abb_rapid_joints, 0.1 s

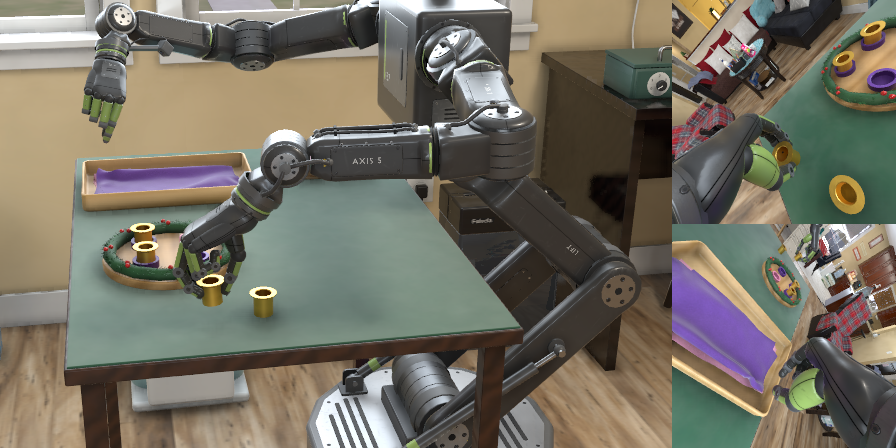R joints 70 28 -48 58 88 -82 -75, 622 -177 100, 25 1 -97, -1 100 0, 5, tips 15 32 124, 16 61 125, 6 44 74, -10 40 66, -22 39 60. L joints 49 83 -52 94 85 -50 0, 482 473 66, 0 1 -100, -98 17 0, 19, tips 16 -30 123, 24 -65 125, 6 -65 125, -10 -40 59, -21 -40 53. Torso joints 306. Base. Camera 594 1853 720, -19 -91 -38, -98 20 1
T_ROB_R: MoveAbsJ [70.4,28.5,-47.6,58.3,88.5,-82.2,-74.7], vmax, fine, tool0;
T_ROB_R: g_MoveTo 5.1;
T_ROB_R: Set_thumb [14.8,32.1,124.2];
T_ROB_R: Set_index [15.6,60.8,125.1];
T_ROB_R: Set_middle [6.2,43.7,74.3];
T_ROB_R: Set_ring [-9.8,40.0,66.1];
T_ROB_R: Set_little [-21.5,39.3,59.6];
T_ROB_L: MoveAbsJ [48.9,83.2,-52.1,94.4,84.7,-50.3,-0.3], vmax, fine, tool0;
T_ROB_L: g_MoveTo 19.3;
T_ROB_L: Set_thumb [16.1,-30.5,123.3];
T_ROB_L: Set_index [24.4,-65.0,124.9];
T_ROB_L: Set_middle [6.1,-64.7,124.6];
T_ROB_L: Set_ring [-9.7,-40.2,59.0];
T_ROB_L: Set_little [-21.1,-39.9,53.3];
Set_torso [306.3];
Set_base [0.0,0.0,0.0];

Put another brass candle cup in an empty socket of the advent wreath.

T_ROB_R: MoveAbsJ [70.4,28.4,-47.6,58.2,88.5,-82.2,-74.8], vmax, fine, tool0;
T_ROB_R: g_MoveTo 5.3;
T_ROB_R: Set_thumb [15.4,32.7,123.9];
T_ROB_R: Set_index [15.4,61.4,125.2];
T_ROB_R: Set_middle [6.2,43.6,74.2];
T_ROB_R: Set_ring [-9.9,40.2,65.7];
T_ROB_R: Set_little [-21.1,39.4,59.5];
T_ROB_L: MoveAbsJ [50.6,82.2,-51.3,102.6,74.3,-53.8,15.0], vmax, fine, tool0;
T_ROB_L: g_MoveTo 4.2;
T_ROB_L: Set_thumb [16.1,-51.5,115.3];
T_ROB_L: Set_index [21.4,-53.0,120.8];
T_ROB_L: Set_middle [6.1,-53.7,119.6];
T_ROB_L: Set_ring [-9.7,-41.3,56.7];
T_ROB_L: Set_little [-21.1,-40.9,51.3];
Set_base [-0.1,0.1,0.0];
